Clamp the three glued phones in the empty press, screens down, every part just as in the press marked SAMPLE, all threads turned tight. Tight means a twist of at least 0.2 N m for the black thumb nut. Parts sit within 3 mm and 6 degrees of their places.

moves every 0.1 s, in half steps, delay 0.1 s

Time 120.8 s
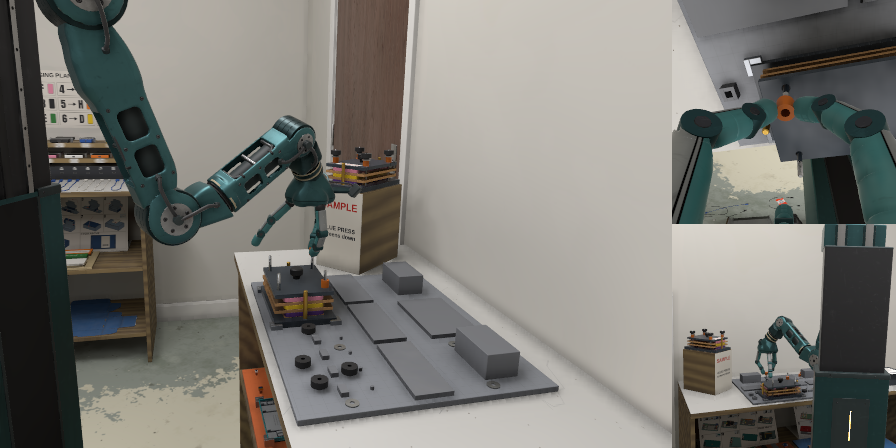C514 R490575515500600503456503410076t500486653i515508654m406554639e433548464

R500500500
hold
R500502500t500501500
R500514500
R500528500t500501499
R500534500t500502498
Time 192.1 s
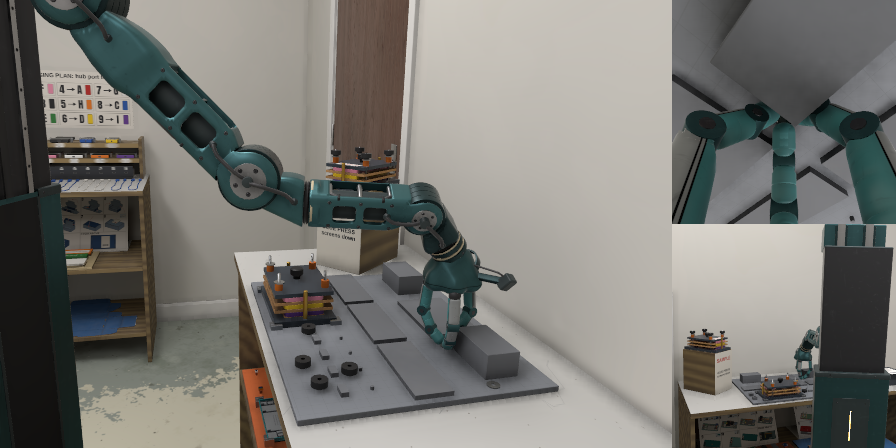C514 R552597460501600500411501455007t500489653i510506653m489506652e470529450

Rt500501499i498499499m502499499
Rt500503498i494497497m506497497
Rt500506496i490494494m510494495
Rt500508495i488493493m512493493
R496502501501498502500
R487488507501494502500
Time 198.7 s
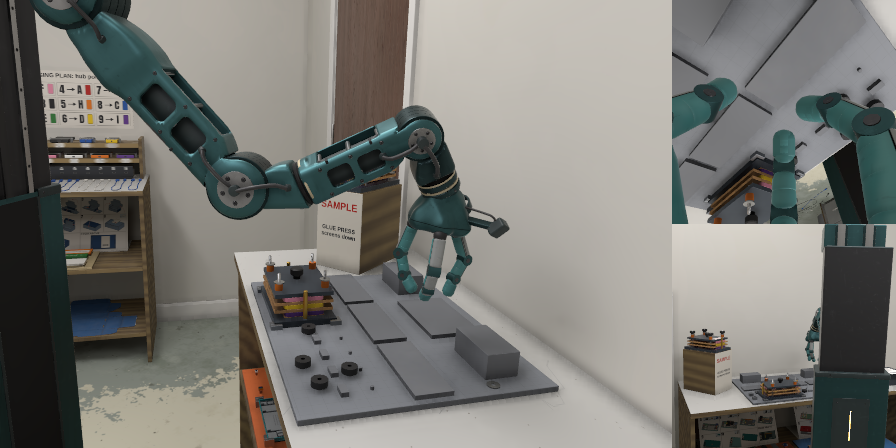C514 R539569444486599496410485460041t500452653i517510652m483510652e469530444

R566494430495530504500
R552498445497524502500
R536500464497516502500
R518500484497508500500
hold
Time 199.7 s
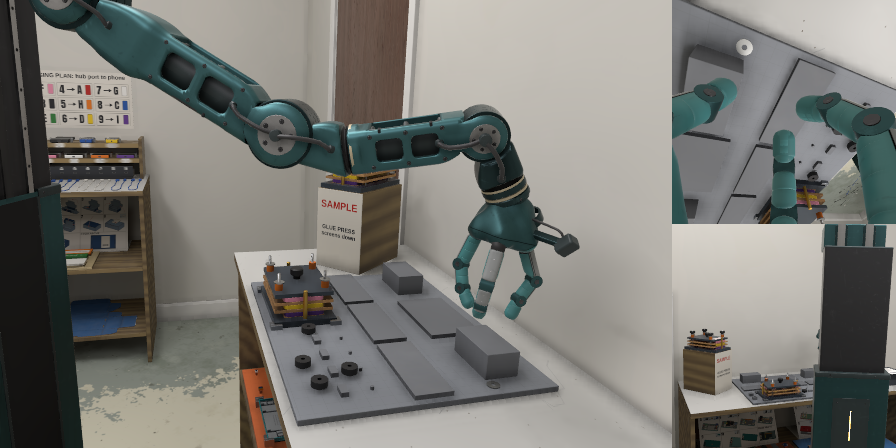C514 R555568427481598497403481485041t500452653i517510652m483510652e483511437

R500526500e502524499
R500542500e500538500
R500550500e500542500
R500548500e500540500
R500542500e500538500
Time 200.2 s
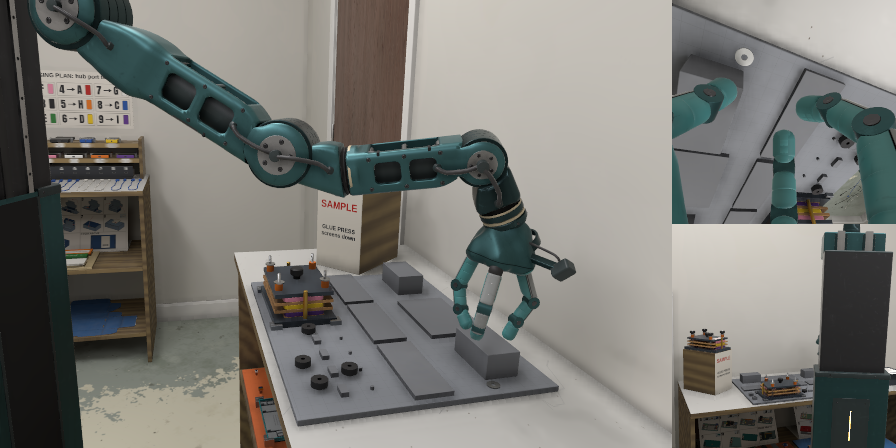C514 R555578427481598497403481485041t500452653i517510652m483510652e483518437

R500532500e502538499
R500516500e502530499
Re502514499
hold
hold
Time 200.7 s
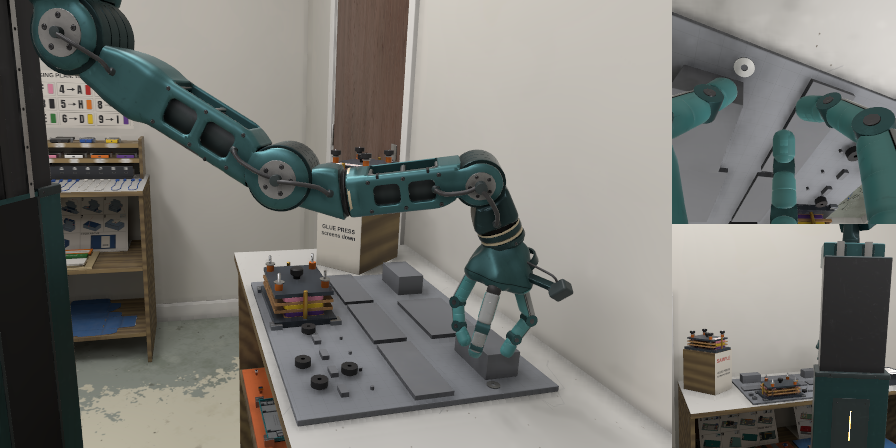C514 R555583427481598497403481485041t500452653i517510652m483510652e483526437

hold
R500520500
R501540502
R501550502
R503546500
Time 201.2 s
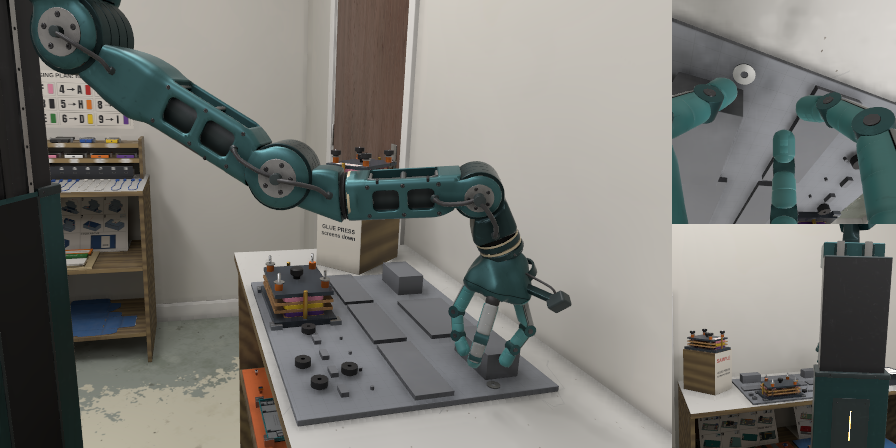C514 R555588427481598497403480485041t500452653i517510652m483510652e484525437

R502536499
R500526500
R492516499
R483506497t500499500
R478506496t500498500
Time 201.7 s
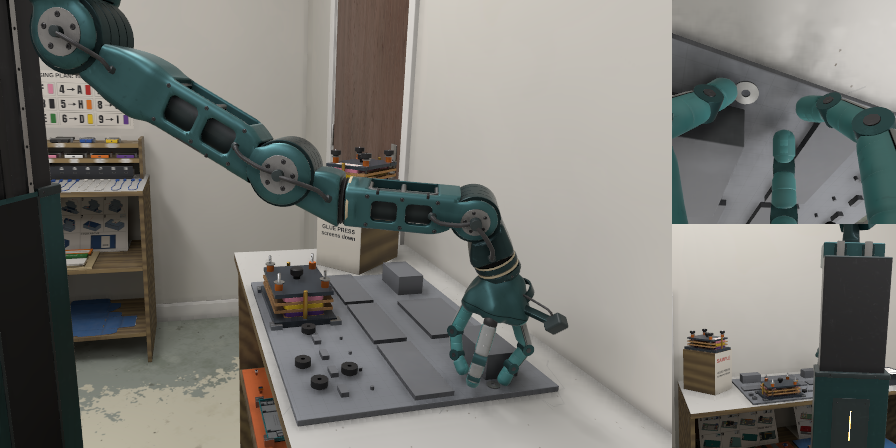C514 R555595427482598497403482485042t500451653i517510652m483510652e484524437

R478506496501500502500
R475506496t500503500
R476504498t500506500
R484496499t500509499
R494486499t500509499
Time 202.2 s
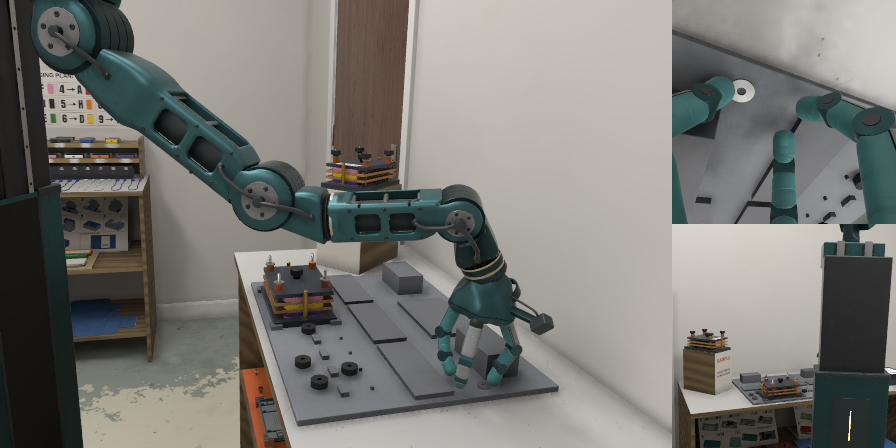C514 R550595426482598498403482485042t500452653i517510652m483510652e478533437

R500484500t500503500
Rt500497501
Rt500494501
R500500500
R502498499t500504500i498499500m502499500
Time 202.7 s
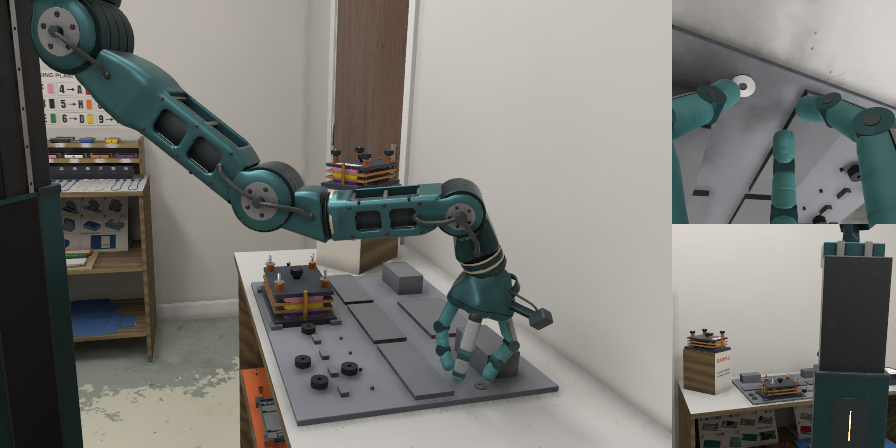C514 R549593426481598498403481485041t500454653i517510652m483510652e478533437

R503482500499500498500t500511500i496498500m504498500
R508466501501500494500t500512500m504498500
R522462506504500485500t500513500i497498500m503498500
R536470506505498476500t500513500m502499500
R536492506502498476500t500513500
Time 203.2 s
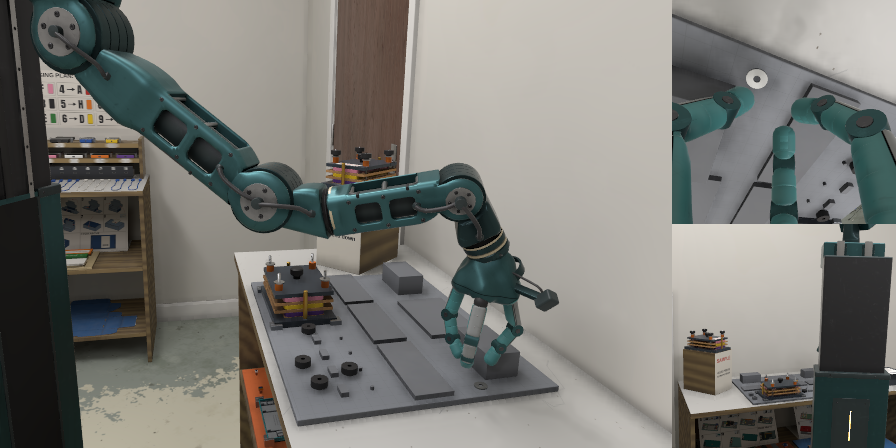C514 R553587427489599499402489484025t500468653i513508652m487508653e478534437

R527510503502498482500t500513500
R514514505503498490500t500505499i499499499m502499499
R506506501502500496500t500505497i492495496m508495496
Rt500503500i500500501m501500500
Rt500503499i498499499m502499499
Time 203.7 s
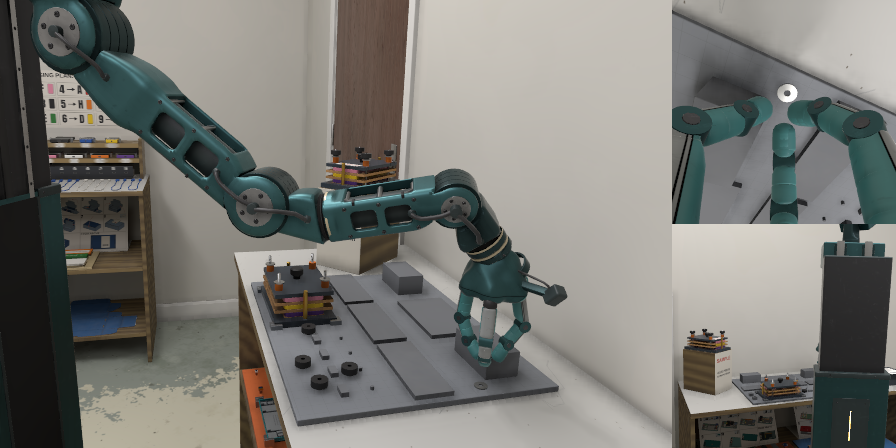C514 R558588428500600501401500483009t500482651i509505650m491505651e476536437

Rt500509496i491495494m510495494
Rt500501501i502501501m497502501
Rt500500501i499500500m501500500
Rt500504499i493496496m507496496
Rt500500501i504502502m496502502
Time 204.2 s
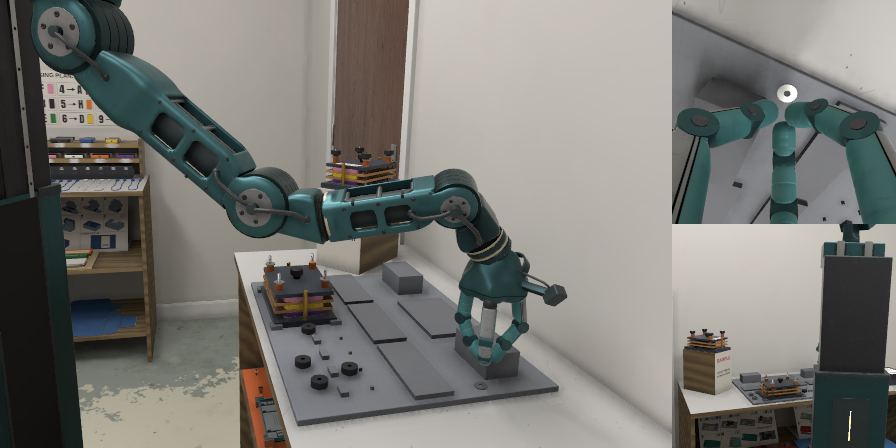C514 R558588428500600501401500483006t500486651i508505651m492505650e476536437

hold
hold
hold
R497516500500504500500t500496500i504502500m496502500
R493530497500510500500
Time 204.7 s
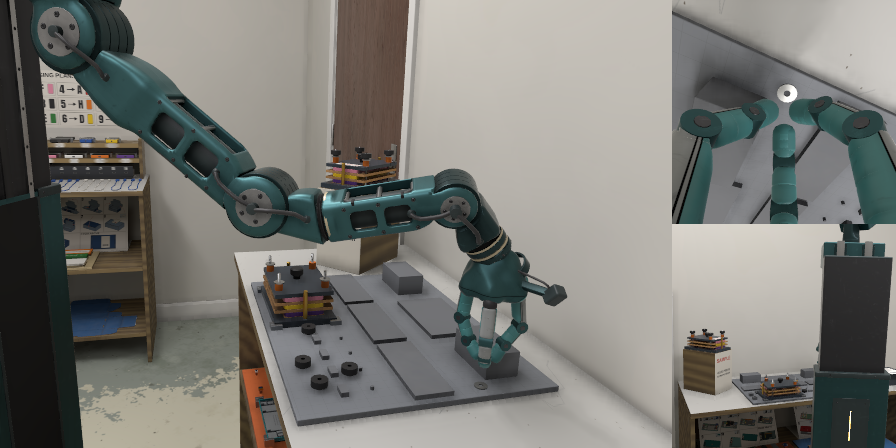C514 R558588428500600501401500484011t500486652i512507653m488507652e476536437

R494538499
R499536498499504498500
R500530500
R498524501
R500512500
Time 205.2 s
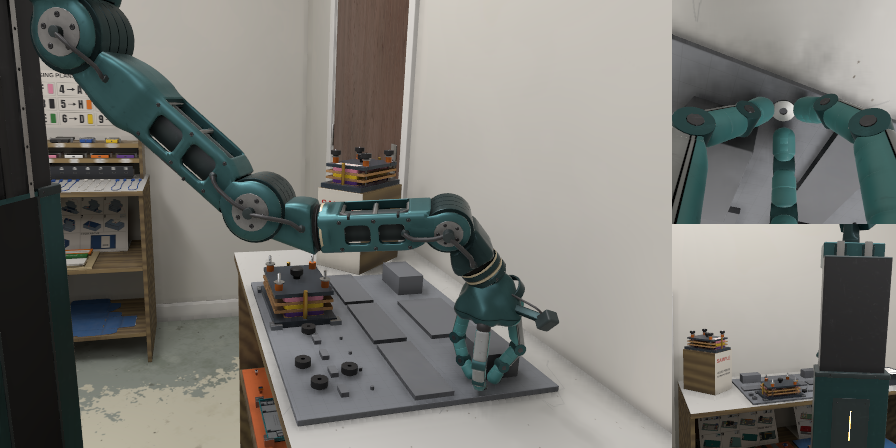C514 R557597427500600500401501488018t500482652i515509652m485509652e475537437

hold
hold
Rt500502500i498499500m502499500
Rt500504500i497498500m503498500
hold
Rt500504500i496498500m504498500
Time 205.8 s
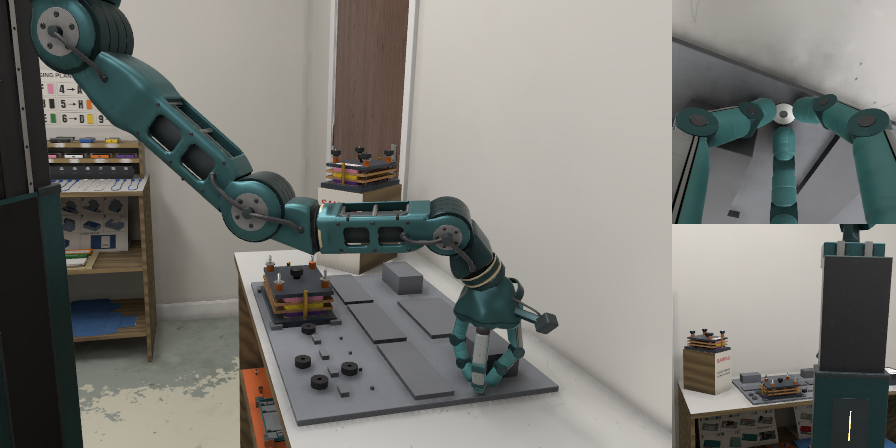C514 R557597427501600500401501488015t500485652i514508652m486508652e475537437

Rt500504500i496498500m504498500
Rt500504500i496498500m504498500
Rt500504500i495497500m504498500
Rt500504500m504498500
R501506504501500502500t500504500i494497499m504498500
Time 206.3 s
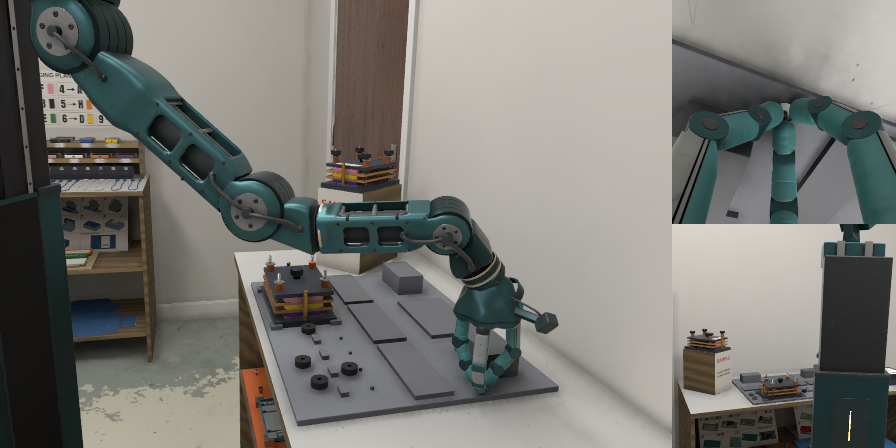C514 R557597427501600500401501488005t500491652i512507653m491505653e475537437

R501506504t500499500i493496499m500500499
Rt500499499m500500499
Rt500504498i494497497m506497497
Rt500508497i491495494m510494495
Rt500510496i487493492m514492493
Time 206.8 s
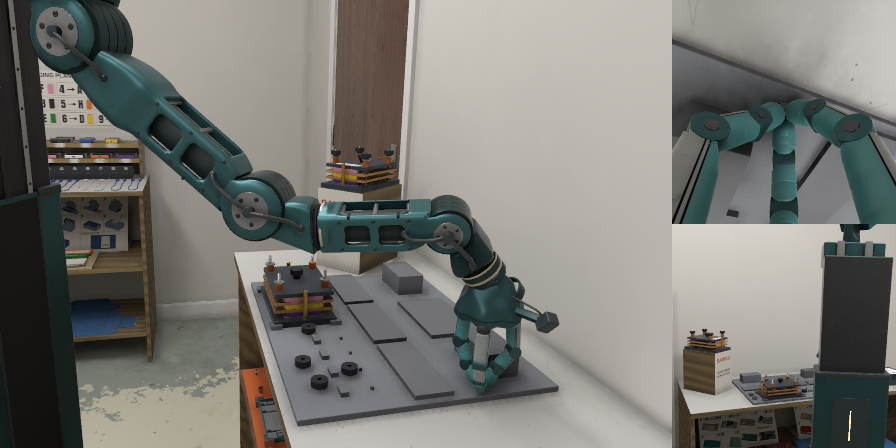C514 R557597427500600500401500488002t500493652i509505654m491505653e475537437

R500502503i488493492
R500482503
R500458503
R491436514500494500500
R476428532500488500500
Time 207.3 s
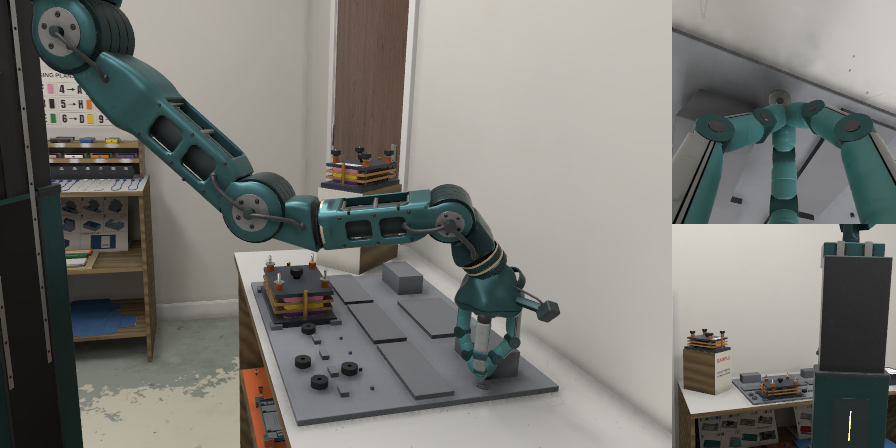C514 R557591428500600500401500488000t500494652i507504652m493504653e475537437

R457446556500482500500
R441472575500476500500
R433486585501472502500
R435488587500472503500
R435488587500472503500t500502499i497498498m505497497
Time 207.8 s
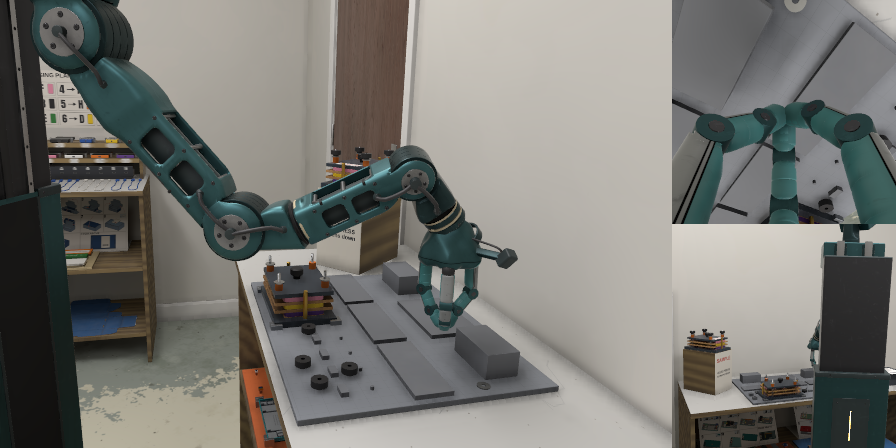C514 R544581445501600500405501469000t500494652i507504652m493504653e466546444

R435488587501472502500m504498497
R433486585501472502500t500502499
R435486587501470502500t500502499
R435486587501470502500
R435488587501472502500
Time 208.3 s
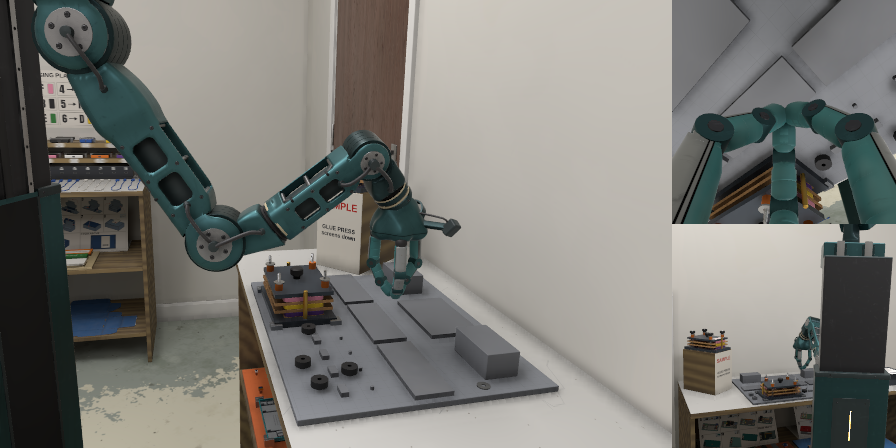C514 R527577468501600500416501445000t500493652i508505652m493504652e456554452

R433488585501472502500
R435486587500472500500
R436486586500472500500m504498498
R435486584501472502500
R435488584501472502500t500501499
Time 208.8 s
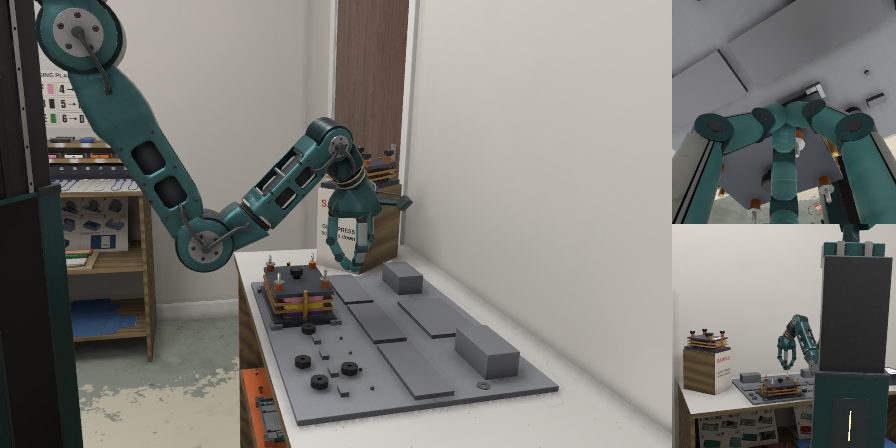C514 R510574491502600500433501426000t500493652i508505652m492504652e449557461

R436486586501472502500
R437486583501472502500
R442490577501474502500t500502499
R457504556501482502500
R475514533500490500500
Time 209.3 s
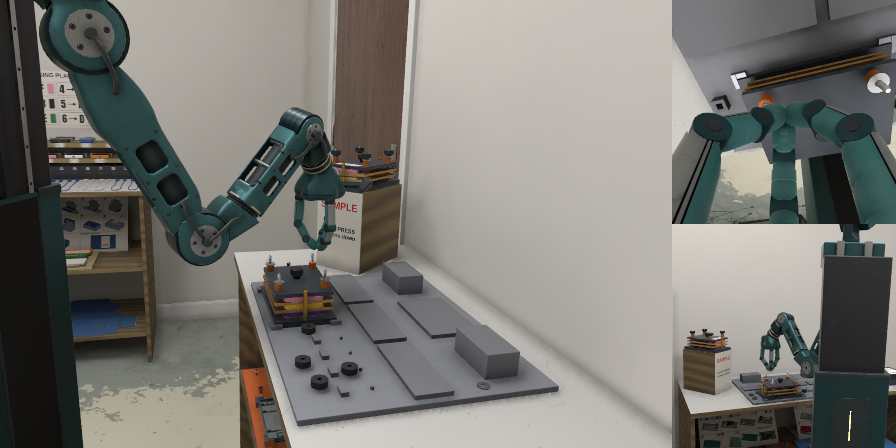C514 R494571512501600500453501412000t500493652i508504652m492504652e444557469

R488514514
R498506504501498502500
hold
hold
R509490486500504500500
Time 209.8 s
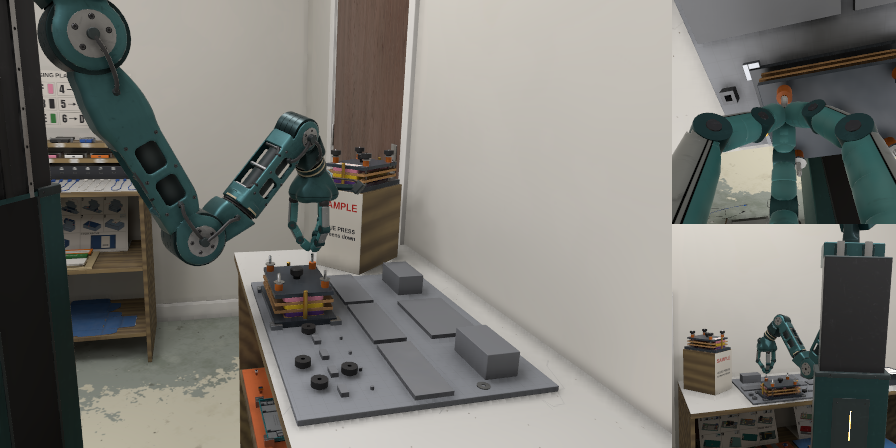C514 R492573515500600501456501410000t500493652i508504652m492504652e442558470

R520482470500510500500t500499500i499499499m501499499
R541490448500518500500t500493501i504502500m495503500
R556504427500524500500t500489500i507504500m492505500
R563512417500526500500t500490500i507504500m492505500
R564514414500528500500
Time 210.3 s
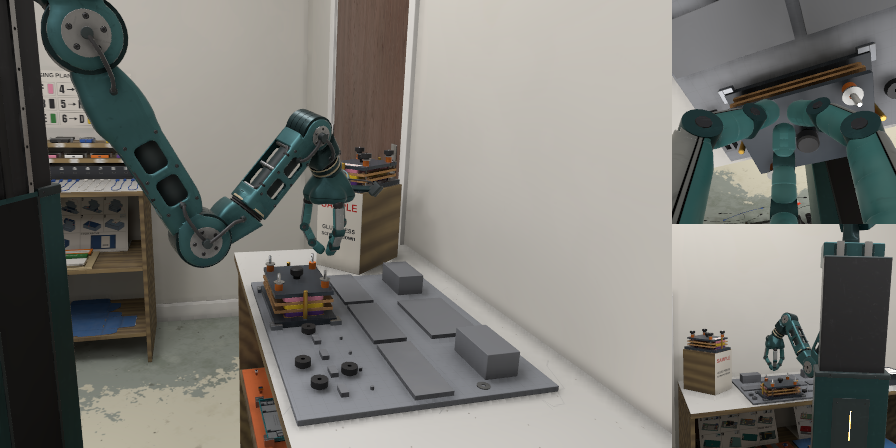C514 R501572503500600501443501418012t500485652i512507652m488507652e446557467

R567514415499528498500m498501500
R567514415499528498500t500501500
R567514415499528498500
R564514414500528500500
R564512414500528500500
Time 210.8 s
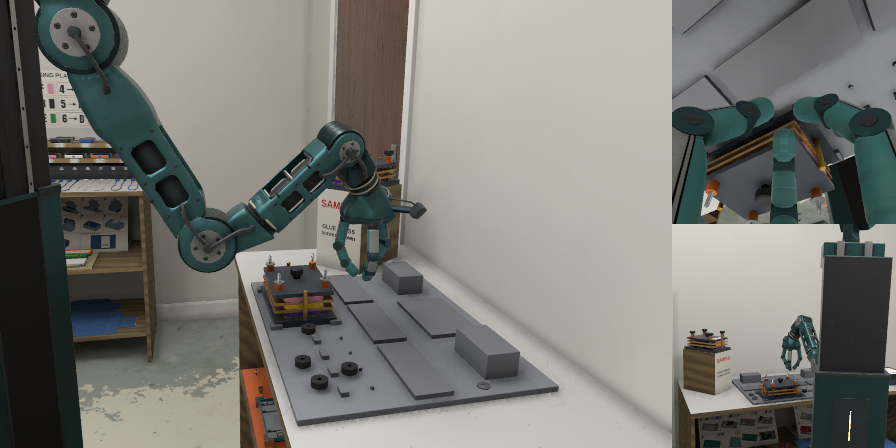C514 R518576480500600501424501435019t500482652i515509652m484509652e451556458

R565512413499528498500
R567512415499528498500
R565514416499528498500
R565514416499528498500
R564514414499528498500
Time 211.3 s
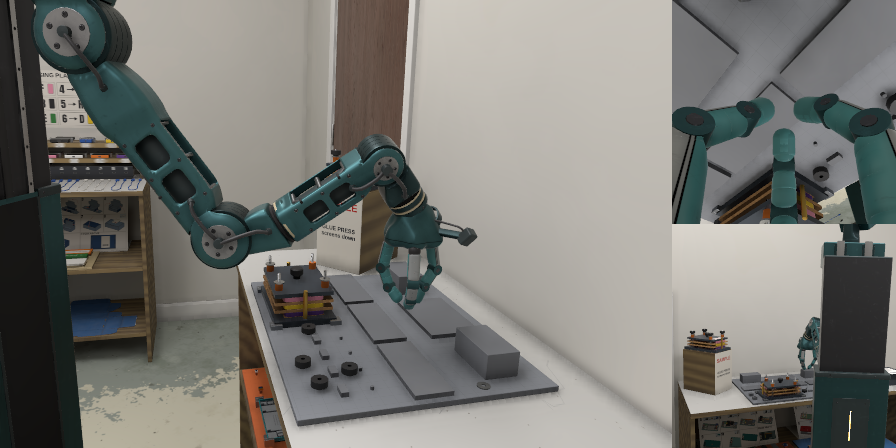C514 R535579457500600501410500456019t500483652i515509652m484509652e460552450

R565512413499528498500
R565512416499528498500
R565512419499528498500
R559512425499526498500
R547514442499518498500
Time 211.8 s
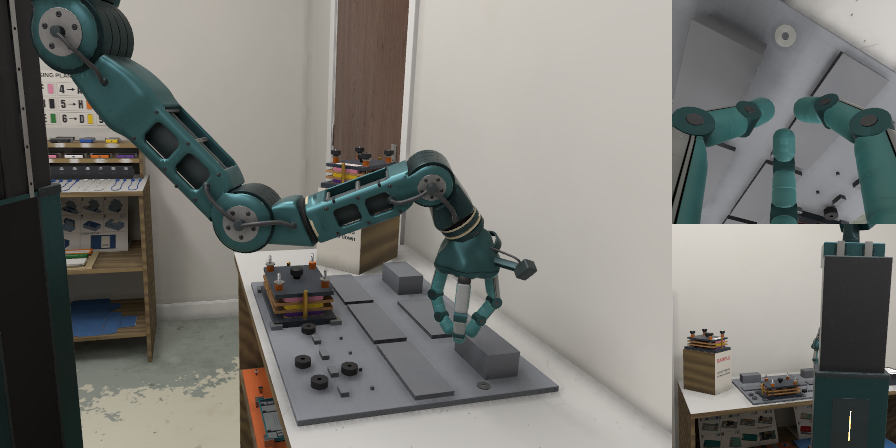C514 R552583435500600501402500480019t500483652i515509652m484509652e470542441

R529514462499512498500
R514508482
R505502496
hold
hold
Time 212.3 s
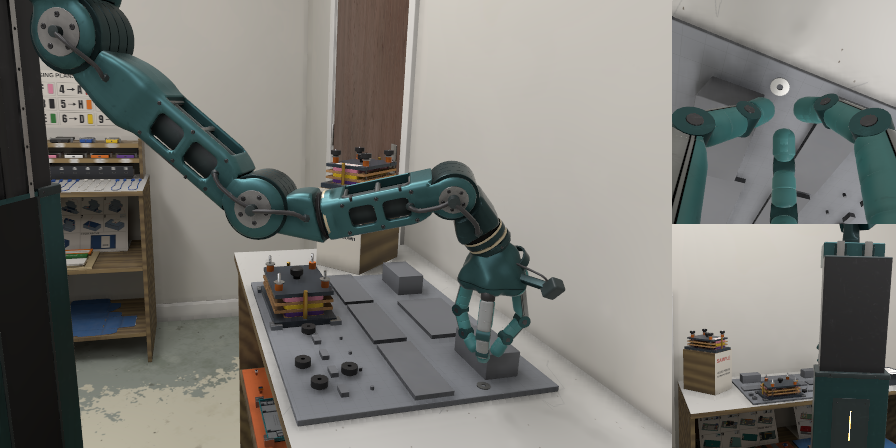C514 R558585427500600500401500488019t500483652i515509652m484509652e476536437

hold
hold
R504518502500502500500
R507538503
R504548502
R503548500
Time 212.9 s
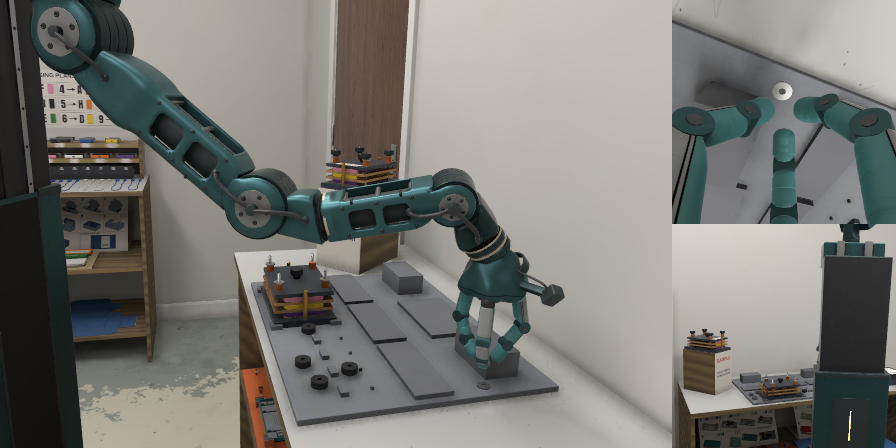C514 R558589428500600500401500488019t500483652i515509652m484509652e476536437

R501540502
R500528500
R500514500
hold
hold
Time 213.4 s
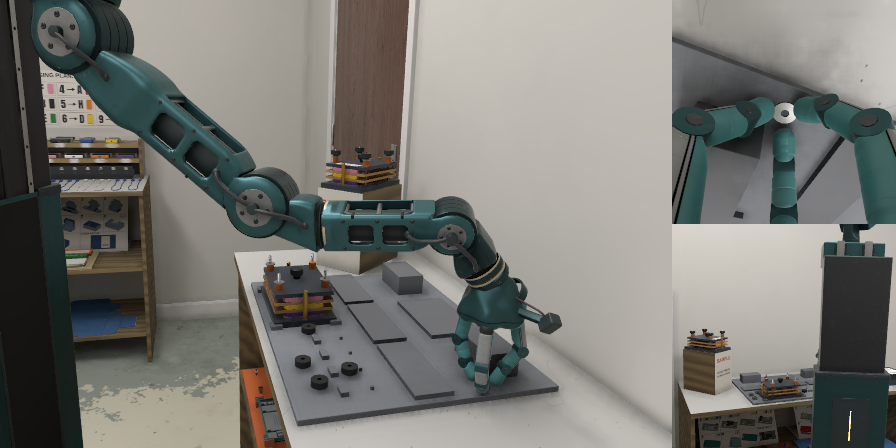C514 R559597428500600500401500488019t500483652i515509652m484509652e476536437

Rt500501501i498499501m502499501
Rt500504501i497498501m504498501
Ri496498500m504498500
Rt500505500i495497500m506497500
Rt500506499i495497499m506497499
Rt500506500i495497500
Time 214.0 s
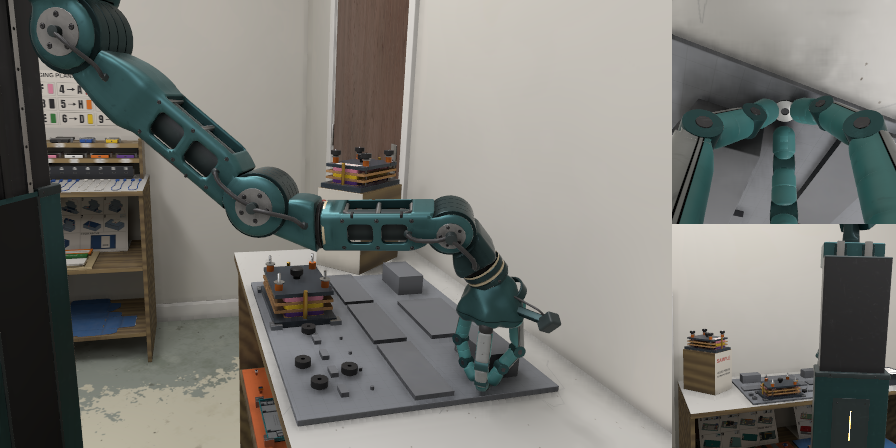C514 R558597428500600500401500488012t500487653i512507653m486508653e476536437

Rt500505500i495497500m507496499
Rt500505500i495497500
Rt500500499i499500499m506496499
Rt500504498i495497497m505497497
Rt500507496i491495494m509495494
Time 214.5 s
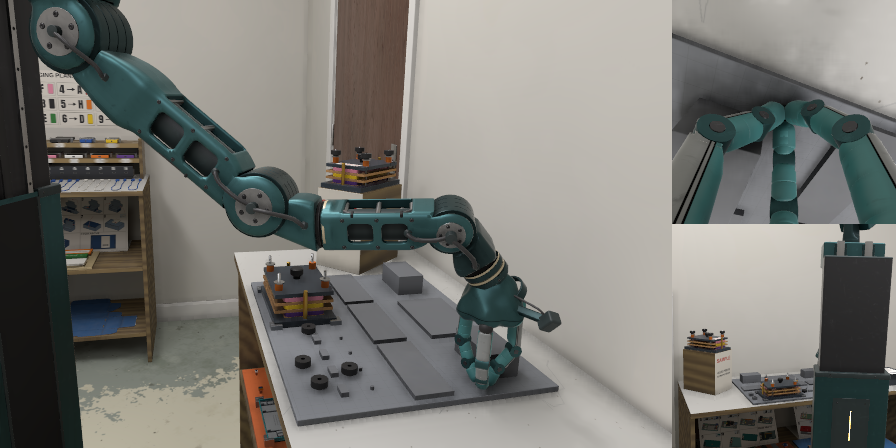C514 R559597428501600500401501488003t500492653i508505654m489506654e476536437

Rt500510495i487492492m513492492
R500504497
R500484497
R499460498
R489434513500496500500
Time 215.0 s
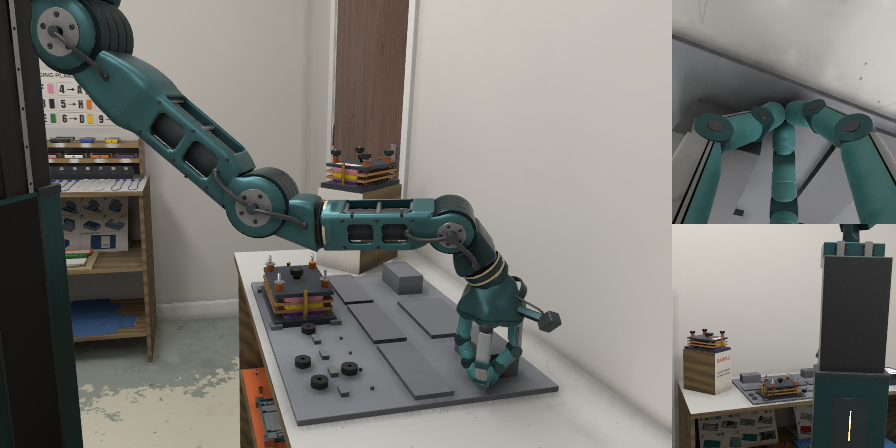C514 R559596428500600500401500488004t500492653i508505653m489506654e476536437

R475428533500490500500
R455446557501482502500
R440472578501474502500
R435486587501472502500
R432488586500472503500
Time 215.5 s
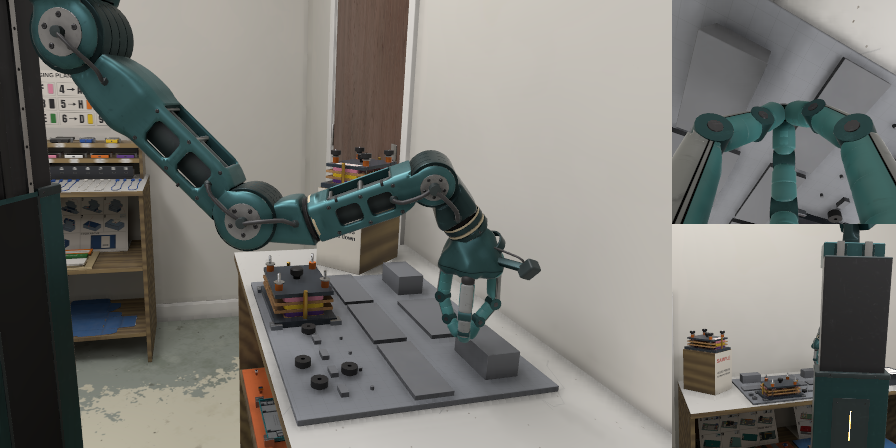C514 R550582439501600500403501477003t500492653i508505653m489506654e470543442

R432486586500472503500
R433488588501470502500
R433488588501470502500
R432488586501472502500
R433486585501472502500
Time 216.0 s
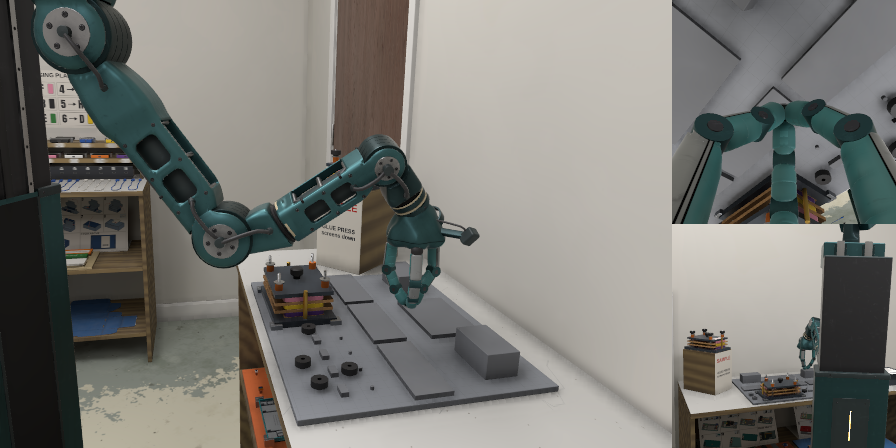C514 R533578461501600500412501452003t500492653i508505653m489506654e459552451

R435486587501472502500
R435486587501470502500
R433486588500470500500
R433486585500472500500
R433486585500472503500
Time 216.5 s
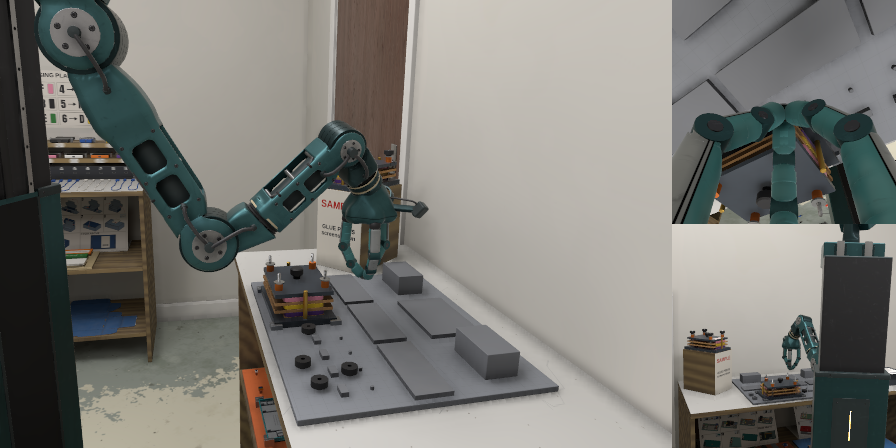C514 R516575484501600500427501431003t500492653i508505653m489506654e451556459

R433486585500472503500
R435488584501472502500
R437488583501474502500
R442488577501476502500
R457500556500482500500
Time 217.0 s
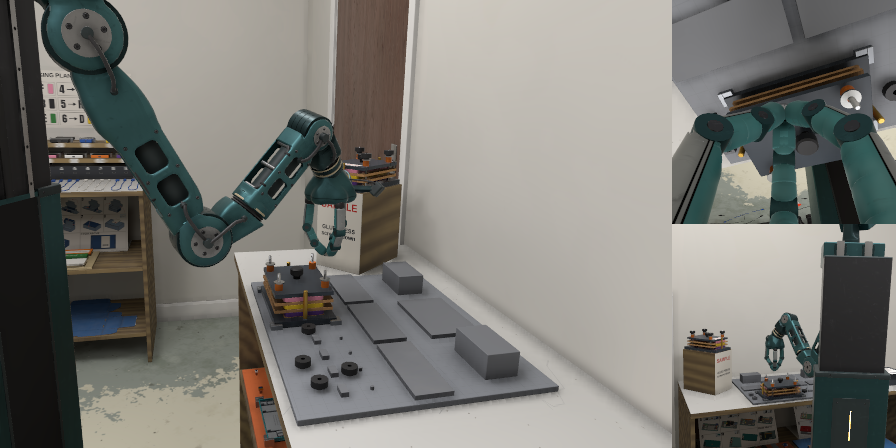C514 R499571507501600500447500415003t500492653i508505653m489506654e445557468

R473514534501488502500
R489516515
R498506504
R500500500502500499500
hold
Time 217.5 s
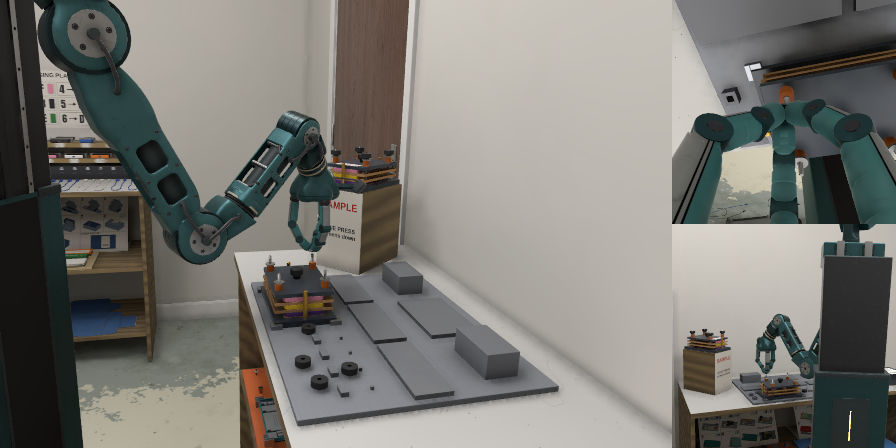C514 R492573516500600500455500410003t500492653i508505653m489506654e443558471

hold
R502502496
R503504493
R501508494
R499510498
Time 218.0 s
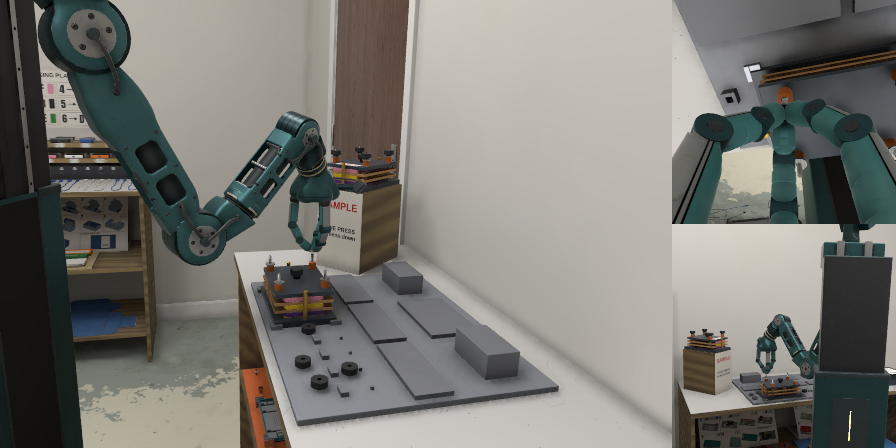C514 R492573515500600501455501411003t500492653i508505653m489506654e442558470

R500512500
R500510500
hold
hold
R500500500
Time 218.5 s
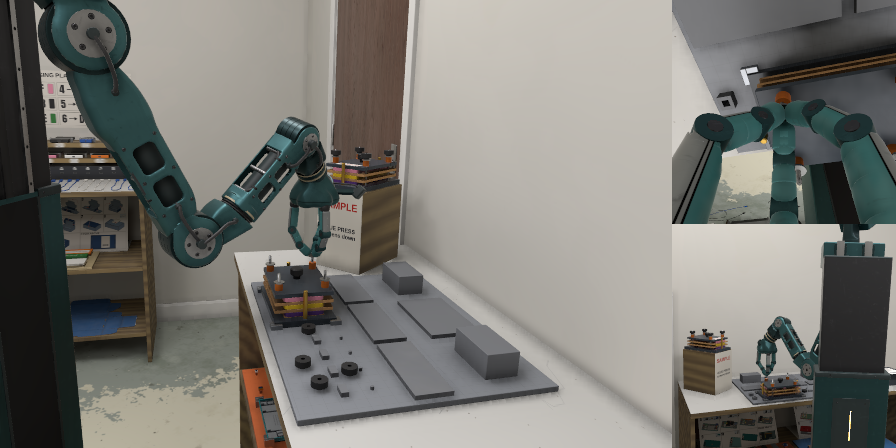C514 R492575515500600501455501411003t500492653i508505653m489506654e441559469

hold
R500502500t500512494i485491491m515491491
R500514500t500514492i482490488m518490488
R500526500
R499522498
Ri482489488
hold
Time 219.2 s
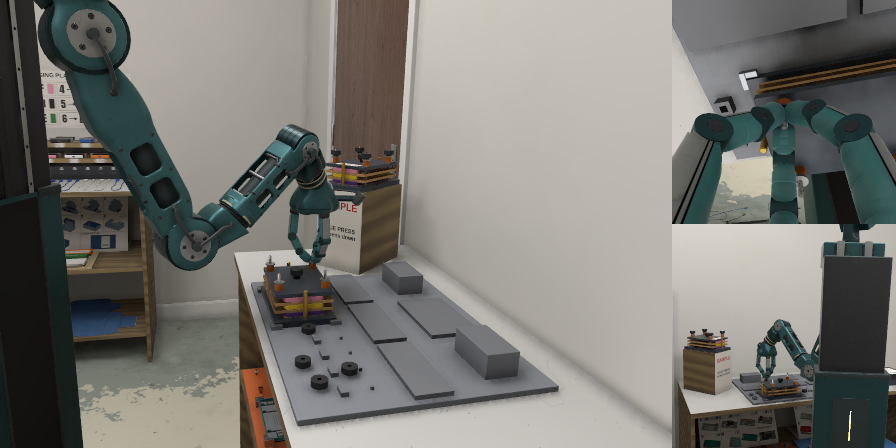C514 R492579515501600501455501411003t500492653i508505653m489506654e440559468

hold
R499500498t500512493i484491489m516491489
Rt500500497i496498495m505497495
R499498498t500487499i509505498m493504498
R500494497t500485500i513508500m489506500
R500476493500502500500t500484501i515509501m487507501
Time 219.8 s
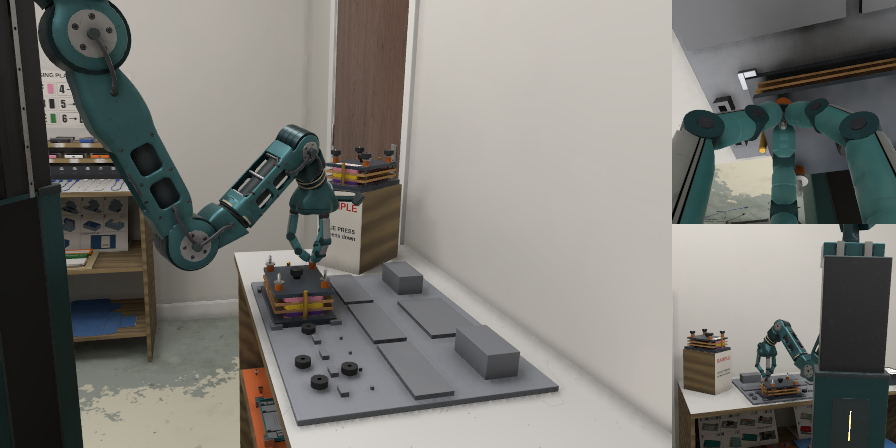C514 R492579515500600501455501411011t500485651i511506651m488507651e439560468

R500464483500506500500t500492501i509505501m492504501
R502470454500514500500t500497500i503502500
R501484423500522500500
R497494401500528500500
R497498391498532501500
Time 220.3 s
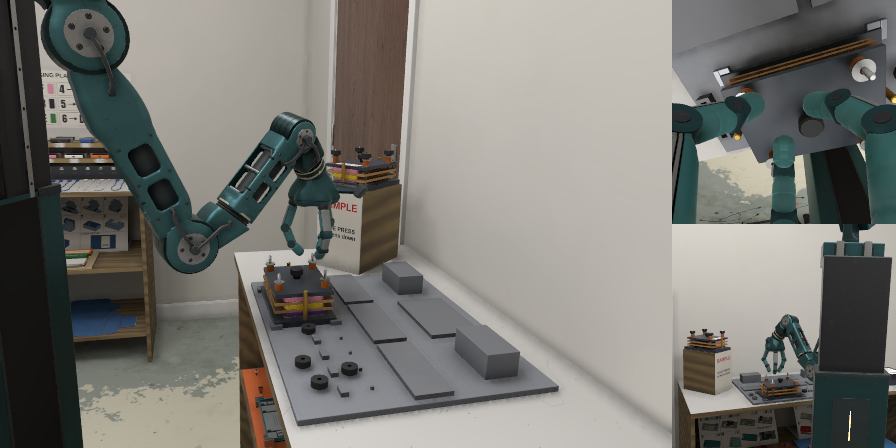C514 R492573503501600501445501417035t500474652i522513652m478513653e440560466

R499500390498532501500m501500500
R499502390498532501500
R499502390498532501500
R501500388498532501500
R501500388498532501500
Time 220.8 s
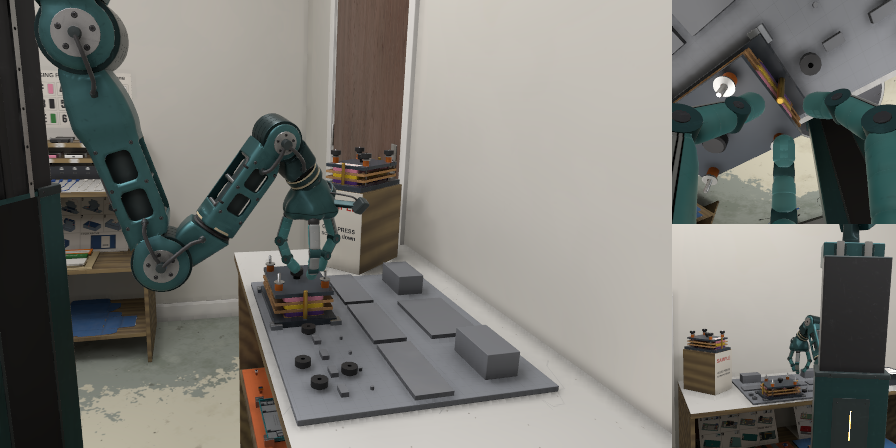C514 R491573474500600501423501436034t500474652i522513652m478513652e434563454

R499500390498534501500
R499500390497534500500
R500504391497532500500
R500526408498526501500
R501548433498520501500
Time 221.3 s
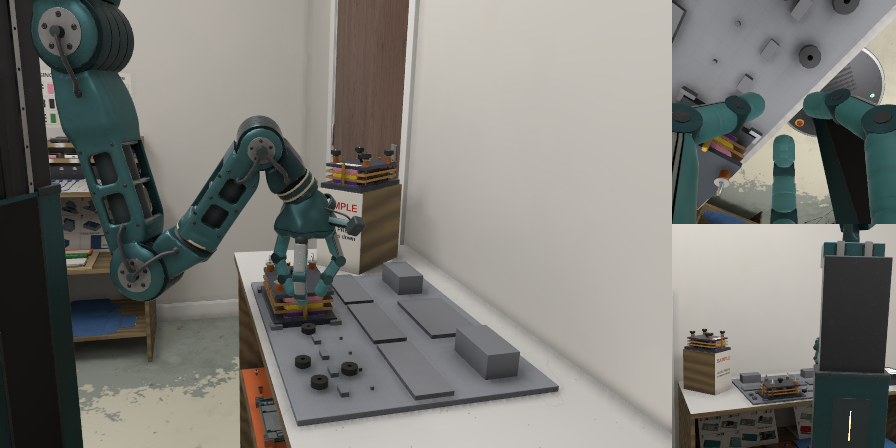C514 R491573445501600501408501462034t500474652i522513652m478513652e431564446

R500556463
R501550487
R502530499497500500500
hold
hold
